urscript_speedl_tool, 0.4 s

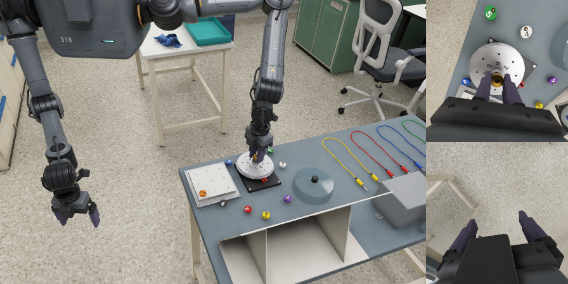R -410 860 596, 0 100 0, -100 0 6, 94. L 170 819 854, 1 100 0, 61 -1 -80, 27. Base. Camera 1717, 1 66 75, 100 -1 0

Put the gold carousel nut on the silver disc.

speedl(in_tool([0.000, 0.000, 0.000, 0.00, 0.00, 0.00]), a=5) # right
rq_move(0) # right
speedl(in_tool([0.002, -0.002, 0.000, 0.00, -0.01, 1.94]), a=5) # left
rq_move(255) # left
set_base([0.000, 0.000, 0.000])
